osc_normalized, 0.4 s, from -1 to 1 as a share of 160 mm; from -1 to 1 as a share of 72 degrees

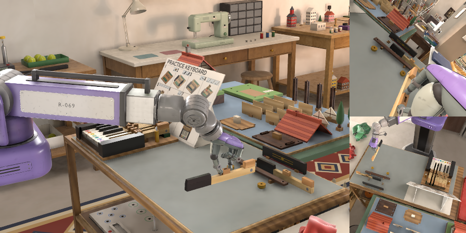R 602 -275 122, 0 0 -100, 99 10 0, 5, tips 15 28 121, 16 64 123, 7 33 70, -8 28 64, -17 31 57. Base. Camera -86 -1384 714, 41 86 -31, 90 -44 -4

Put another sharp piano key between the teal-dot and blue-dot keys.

[0.114, 0.492, 0.228, 0.001, -0.006, 0.000, 1.00, 0.000, 0.000, 0.000, 0.000, 0.000, 0.000, 0.000, 0.000, 0.000, 0.000, 0.000, 0.000, 0.000, 0.000, 0.000, 0.000, 0.000, 0.000]
